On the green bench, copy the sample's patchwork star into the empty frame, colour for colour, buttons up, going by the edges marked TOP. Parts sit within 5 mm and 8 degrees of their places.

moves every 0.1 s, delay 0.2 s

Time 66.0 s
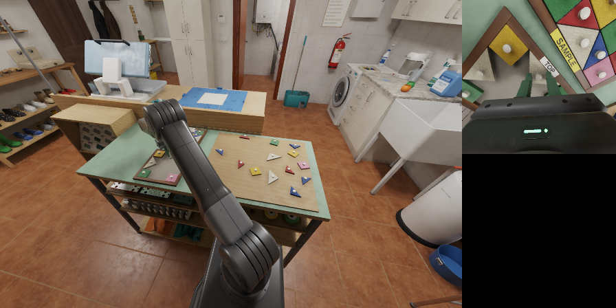C542 R411662429500600500573500568028e451560356 E511542

R520468499500503500500
R536471498500506500500
R548480498500509500500
R553491498500512500500
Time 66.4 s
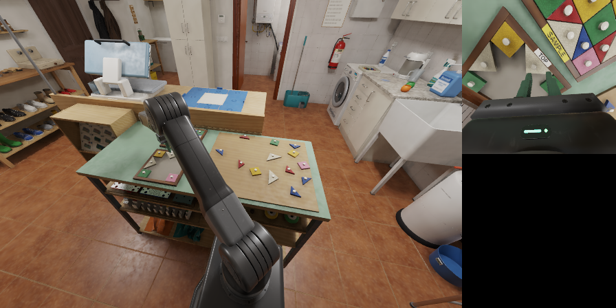C542 R417652429500600500575500566028e454555354 E511542

R555498498500513500500
R556499497500513500500
R556499497500513500500
R556499498500513499500
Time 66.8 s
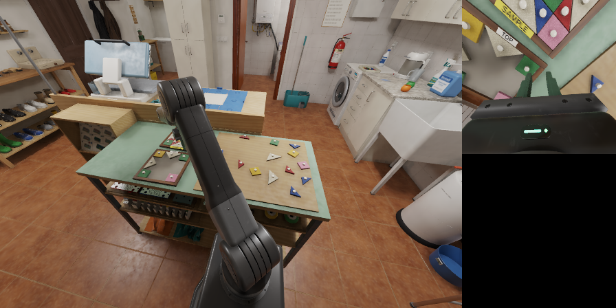C542 R443648428500600500587500549028e470542352 E511542

R556499498500513499500
R556499497500513500500
R556498498500513500500
R556499498500514500500
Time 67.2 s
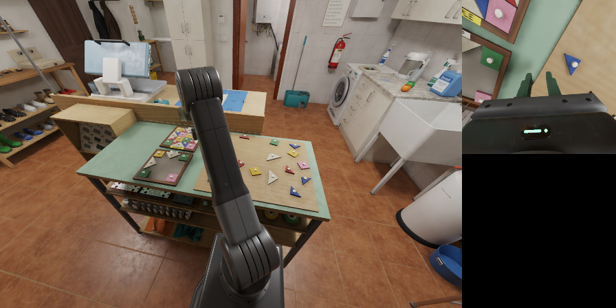C542 R465648428500600500594500533028e479538352 E511542

R555499498500513499500
R556499497500513499500
R556499497500513500500
R556499498500513500500
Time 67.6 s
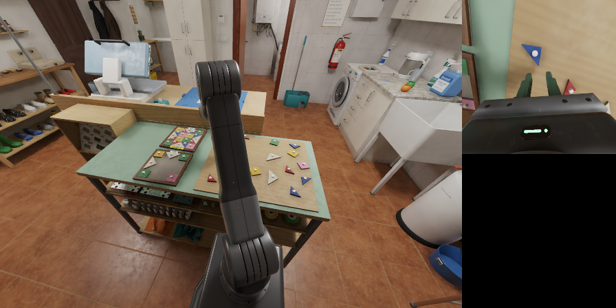C542 R489648427500600500599500513028e490534353 E511542

R555499498500513499500
R556499497500513499500
R556499497500513500500
R556500498500513500500
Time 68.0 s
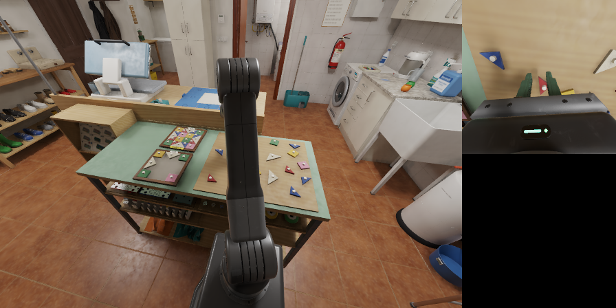C542 R513648426500600500600500493028e502533353 E511542

R555500498500513499500
R555499498500513499500
R555500498500511500500
R552504498500508500500
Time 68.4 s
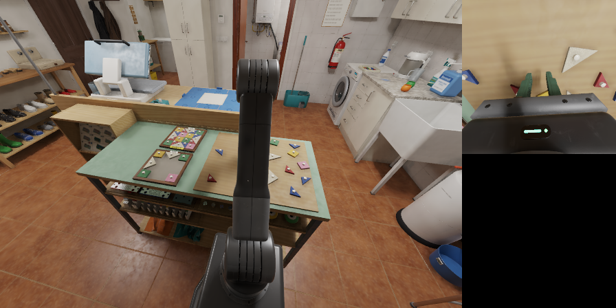C542 R541648425500600500596500471028e517534355 E511542

R539510498
R524514498501501499500
R510510499
hold
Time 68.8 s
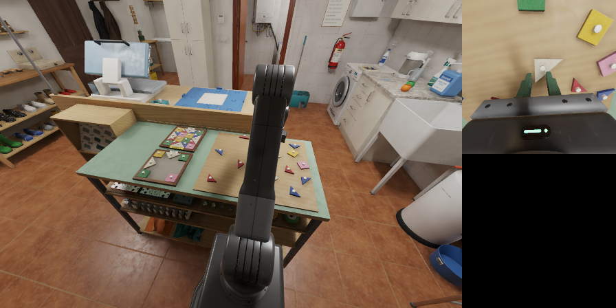C542 R557651425499600500593500464028e525537357 E511542

hold
hold
R500499499
hold
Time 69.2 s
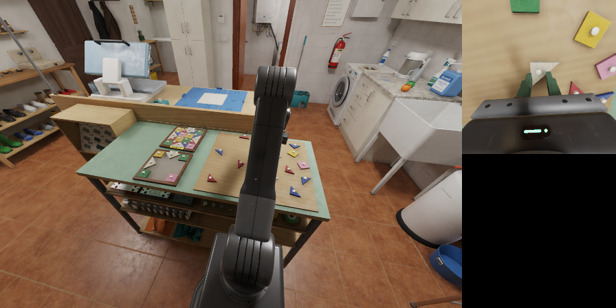C542 R559653425500600500593500464028e526538358 E511542

hold
R499499500
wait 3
R499504499
R499508498
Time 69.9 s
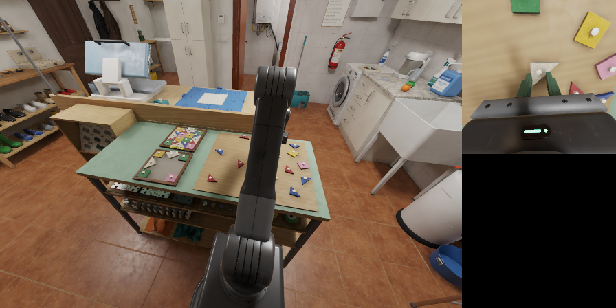C542 R559653425500600500593500464028e526538358 E511542

R499511498
R500513499
R500512499
R500509499
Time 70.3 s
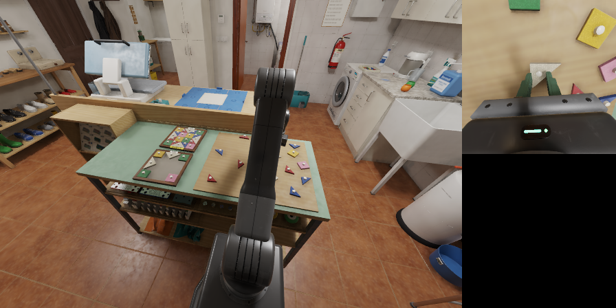C542 R559657425500600500593500464028e527540359 E511542

R499505499
hold
hold
hold
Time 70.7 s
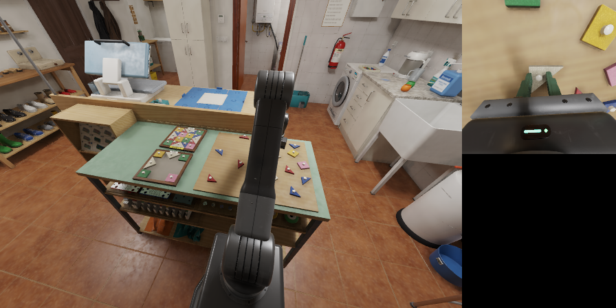C542 R559661425500600500593500464028e527542361 E511542

R500499499500501500471
hold
R500499499500500500500
hold
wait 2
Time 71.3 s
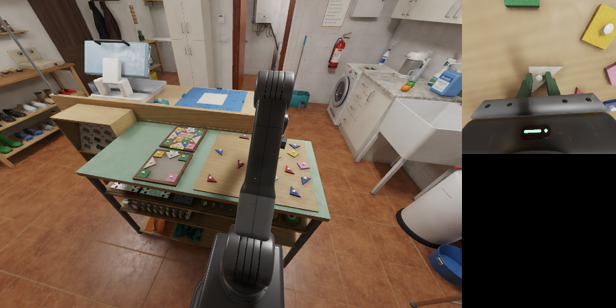C542 R559661425500600500593500463012e527542361 E511542

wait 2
R498487499
R494474498500499500500
R479470495500496500500
R463474493500493500500
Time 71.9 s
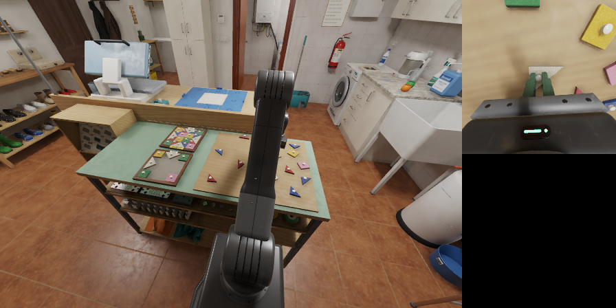C542 R558657425500600500593500463012e526539358 E511542

R452484492500490500500
R447493491499488500500
R446498491499487500500
R446499491500487501500
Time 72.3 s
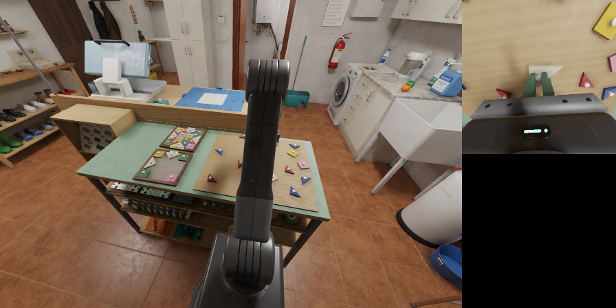C542 R541648422500600500597500475012e515532352 E511542

R446499491500487501500
R446500491500486500500
R446500491500486500500
R446499491500487501500
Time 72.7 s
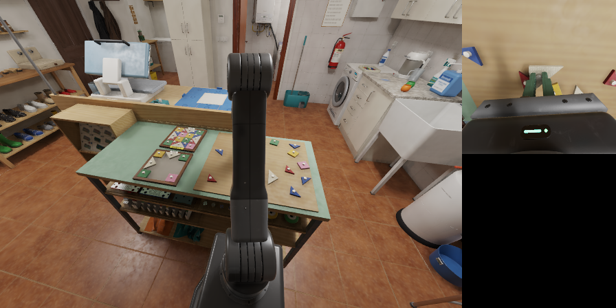C542 R521648419500600500600500492012e507529349 E511542

R447499490500487501500
R447499490500486501500
R446499490500486501500
R446499491500487500500
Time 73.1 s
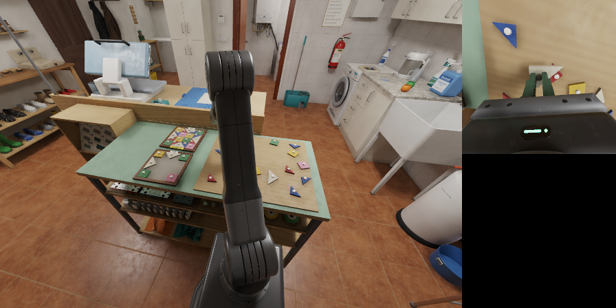C542 R494648415501600500599500516012e493528345 E511542

R447499491500487500500
R447499491500487501500
R447499490500487501500
R447500490500487501500
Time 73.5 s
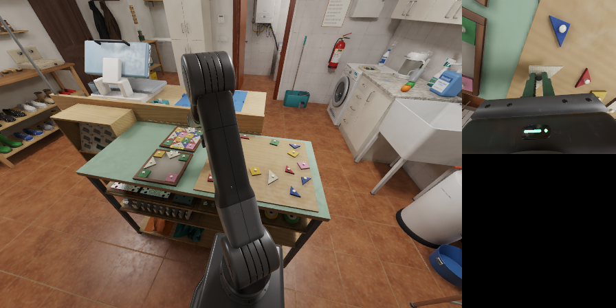C542 R473648412501600500594499534012e485528343 E511542

R447499491500486501500
R447500490500487500500
R448503490500489500500
R452506491500491501500
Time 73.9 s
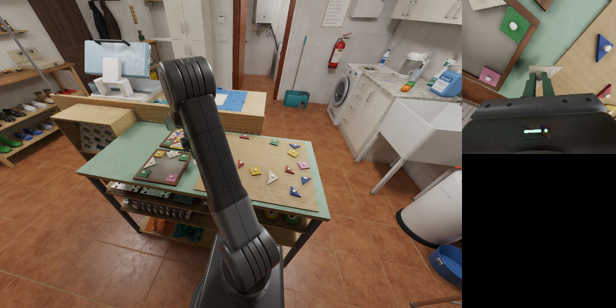C542 R446648408500600500584500554012e471532340 E511542

R466514494500495501500
R481518497
R493513498
hold
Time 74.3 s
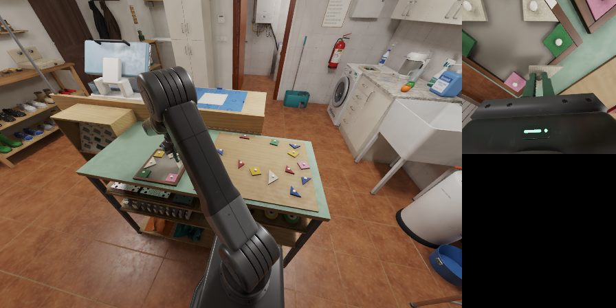C542 R428653405501600500578500563012e461537341 E511542

hold
hold
hold
hold
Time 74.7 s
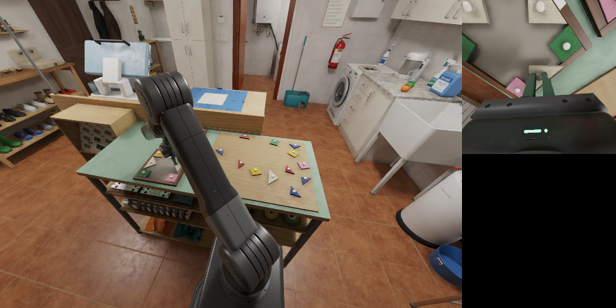C542 R427655405500600500578500563012e461538341 E511542

R501504500
R501509500
R501511500
R502511499
R502508499
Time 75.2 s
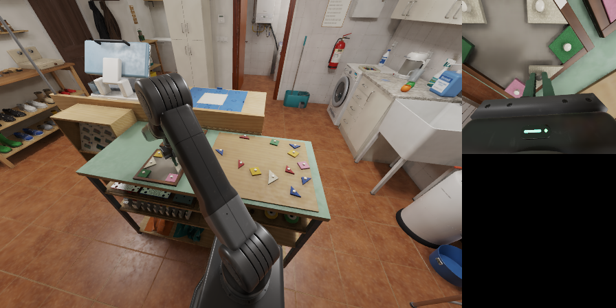C542 R427658405500600500578500563012e460539342 E511542

R502505498
R502503498
R501502499
hold
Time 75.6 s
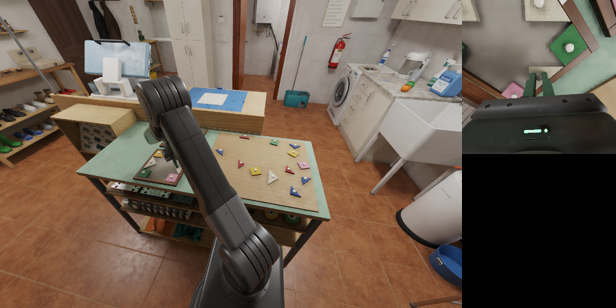C542 R427662405500600500578500563012e459541344 E511542

hold
R501499499500500500500
hold
hold
hold
R501499499500500500516
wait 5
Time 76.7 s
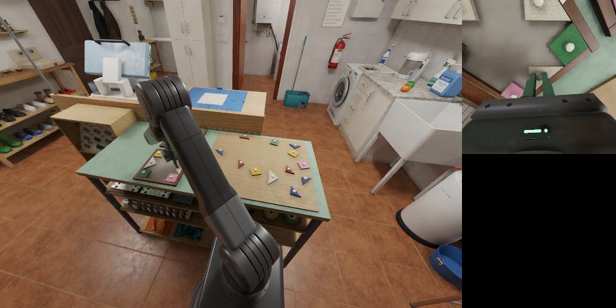C542 R428662405500600500578500563018e459541343 E511542

hold
hold
R501488499
R504477499
R517470497500504501500
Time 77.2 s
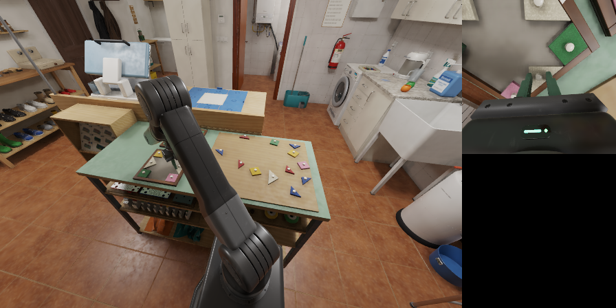C542 R428661404501600500578500563028e459541343 E511542

R531471494500508501500
R543479492500512500500
R549491492500515499500
R551497492500517500500
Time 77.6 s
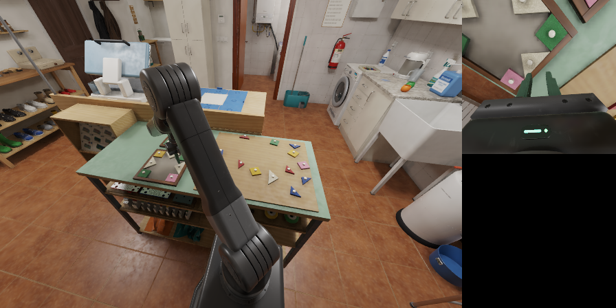C542 R437649403499600500583500556028e466533339 E511542

R552499492500517500500
R552499491499517500500
R552500491499517500500
R552499492500517499500
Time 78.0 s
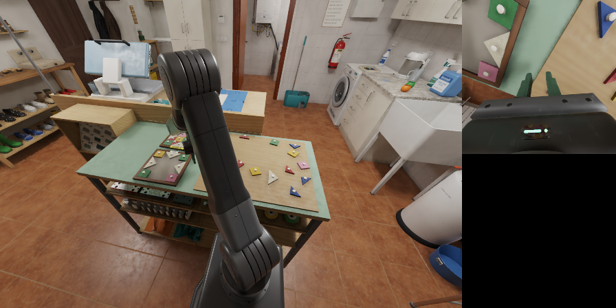C542 R462648399499600500595501530028e481525335 E511542

R552499492500517499500
R552499491500516500500
R552500491500516500500
R552500492500517499500
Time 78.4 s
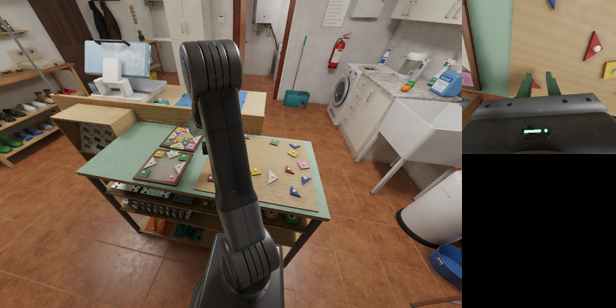C542 R482648397499600500600501508028e489522334 E511542

R551500492500517499500
R551499491500517499500
R552499491500517499500
R552499492500517499500
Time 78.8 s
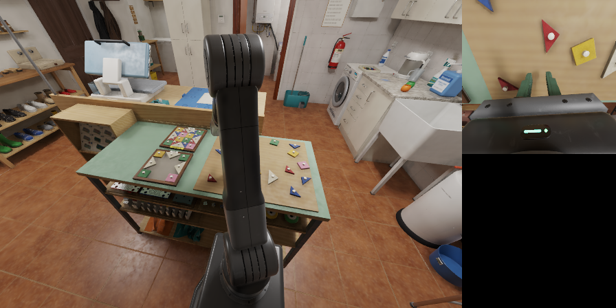C542 R507648392499600500598501479028e501519332 E511542

R551499492500516500500
R551500492500516500500
R552500492500516499500
R551501492500514499500
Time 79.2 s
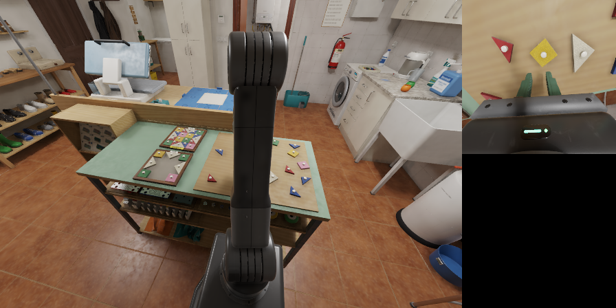C542 R527648389499600500591501458028e509519332 E511542

R547504493500511499500
R535510494500506499500
R522514496
R510510498
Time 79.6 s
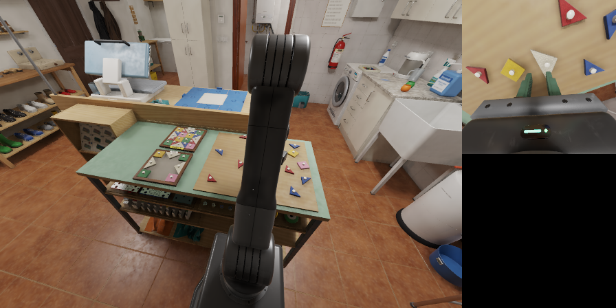C542 R548650386499600500581501441028e519520333 E511542

hold
hold
hold
hold
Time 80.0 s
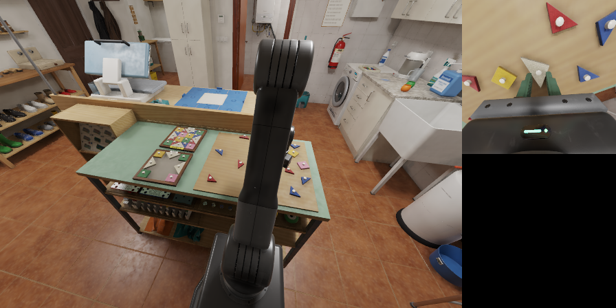C542 R552653386500600500581500441028e523522337 E511542

hold
R499503499
R499507499
R499511499
R499513498
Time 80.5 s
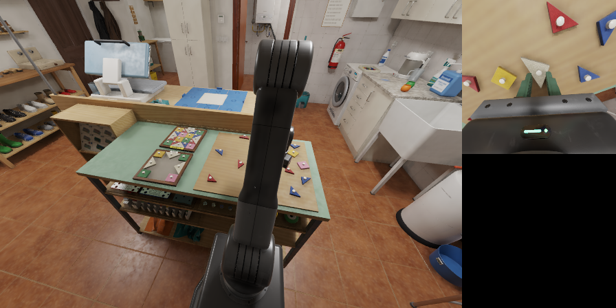C542 R552655386500600500581500441028e523523338 E511542

R499511498
R499508499
R499505499
R500501499
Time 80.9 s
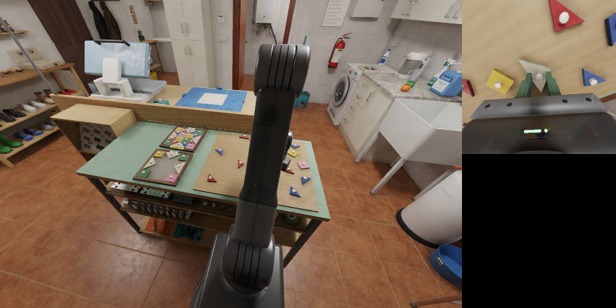C542 R552660385500600500581500441028e523525341 E511542

hold
hold
R500499499500500500472
hold
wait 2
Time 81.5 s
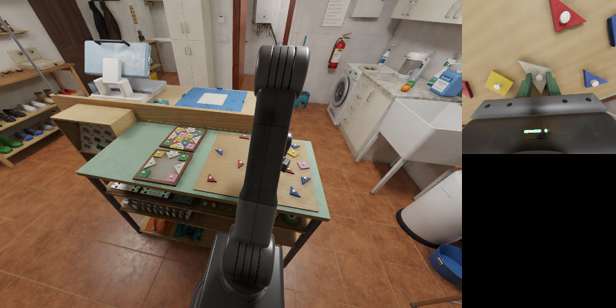C542 R552660385500600500581500441028e524525342 E511542

hold
hold
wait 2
R497487499
R493474499501499500500
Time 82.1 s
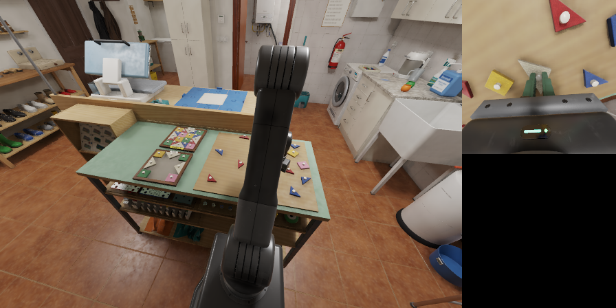C542 R552660385500600499581500441012e524525342 E511542

R477471499501496500500
R461476500500491500500
R450485501499486500500
R445494501500483500500
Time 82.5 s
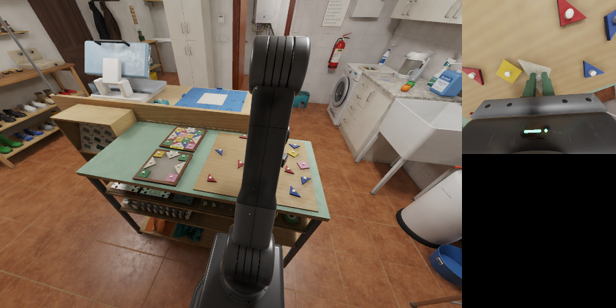C542 R542649386500600500585500447012e517519332 E511542

R444499500500482501500
R444500500500481501500
R444500501500481501500
R444499501500481501500
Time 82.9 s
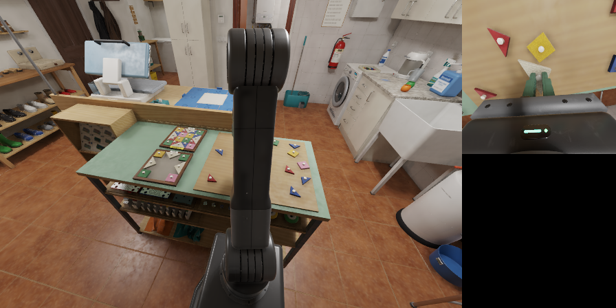C542 R521648386500600500595500468012e509518330 E511542

R444500501500481501500
R444500501500481501500
R444500500500481501500
R444500500500481500500
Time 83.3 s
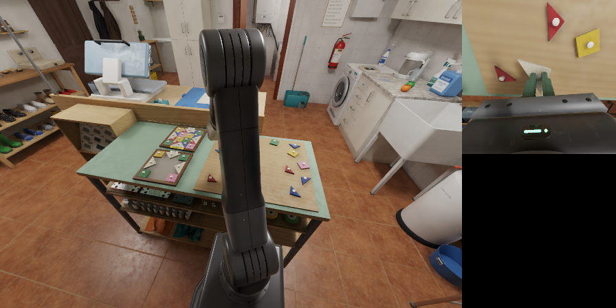C542 R494648387500600500600500500012e495518328 E511542

R444500501500481500500
R444500501500481501500
R445500501500481501500
R445499501500481501500
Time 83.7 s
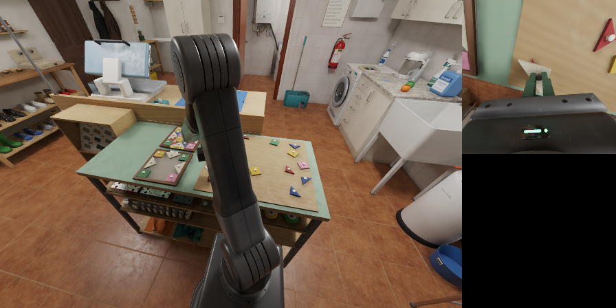C542 R472648387501600500597499525012e487519328 E511542

R445499501500481501500
R445500501500481501500
R445500501500481501500
R445499501500481501500
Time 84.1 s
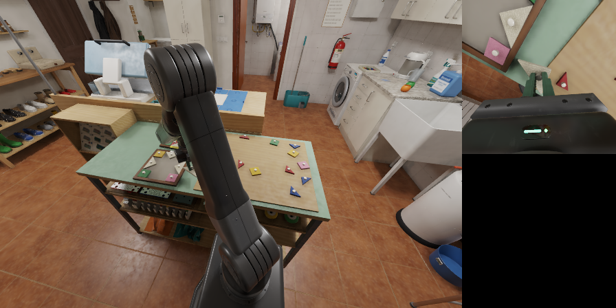C542 R444648388501600500584499555012e473524329 E511542

R445499500500481501500
R445500500500482501500
R446503501500485501500
R450507501501489500500
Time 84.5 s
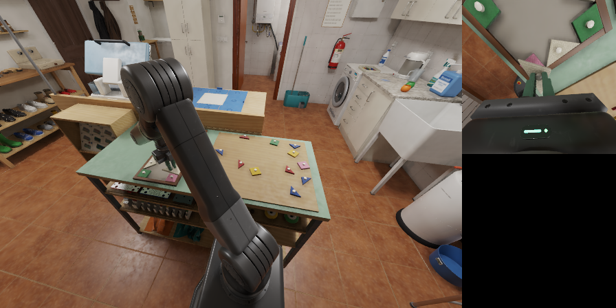C542 R420648389500600500564500576012e461531330 E511542

R465514500501493500500
R481519500
R493513500
R499503500500500501500
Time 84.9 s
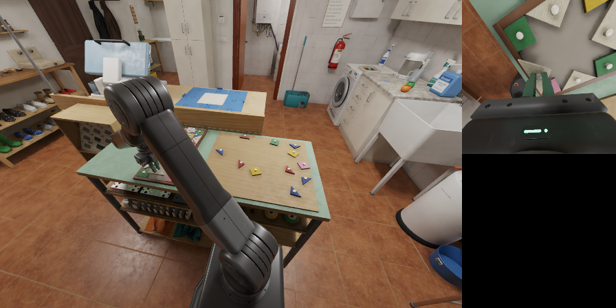C542 R404654389501600500555499583012e450539332 E511542

hold
hold
R501500499
hold
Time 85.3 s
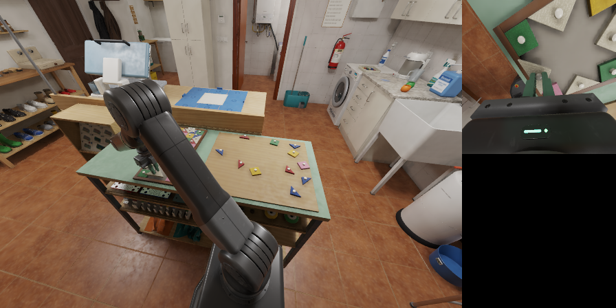C542 R403655389500600500555500584012e450540332 E511542

hold
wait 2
R502504499
R502509499500501500500
R501511500
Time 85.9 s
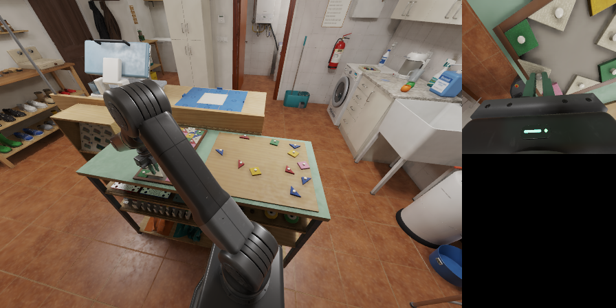C542 R403655389500600500555500583012e449540332 E511542

R500510500
R501507498
R501505497
R500503498
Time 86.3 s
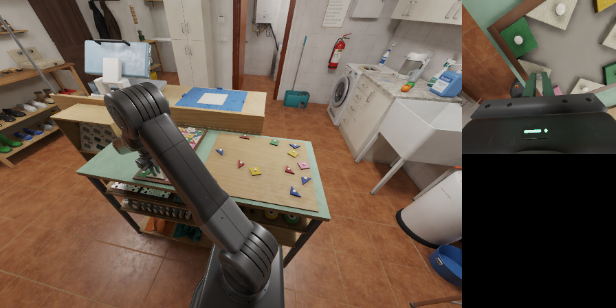C542 R403660389500600500556500583012e448542333 E511542

R500502499
hold
hold
R501499499
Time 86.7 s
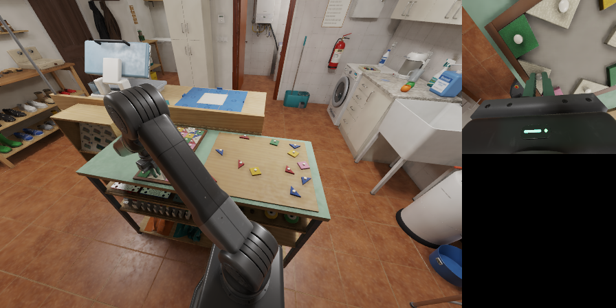C542 R403661389500600500556500583012e447542334 E511542

hold
hold
hold
R500499500500500500516
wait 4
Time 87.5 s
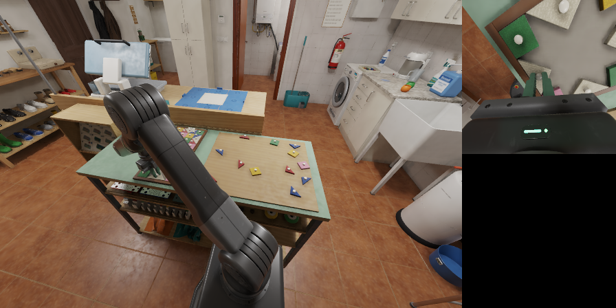C542 R403661389500600500556500583012e447543334 E511542

hold
hold
R501500499
hold
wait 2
